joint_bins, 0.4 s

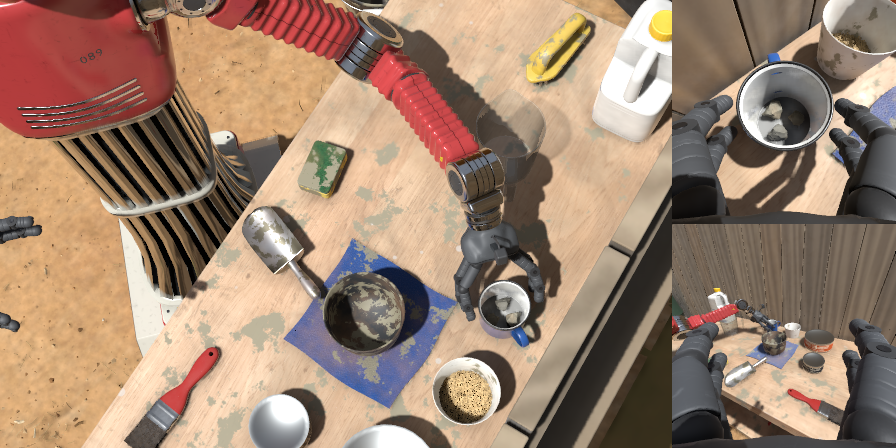R joints 24 35 -4 132 94 -60 67, 430 -93 380, 32 94 -7, 95 -32 1, 126, tips 18 -74 147, 18 74 147, -18 74 147, -18 -74 147. L joints 8 44 16 83 -127 59 -107, 558 612 59, 71 2 -70, 3 -100 0, 102, tips 18 58 147, 18 -59 147, -18 -60 147, -18 60 147. Torso joints 527. Camera 952 408 1645, -35 -2 -94, 21 97 -11

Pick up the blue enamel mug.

128 128 128 128 128 128 128 255 128 128 128 128 128 128 128 128 128 128 128 128 138 125 119 115 127 122 123 186 128 128 128 128 130 128 128 130 128 128 127 128 128
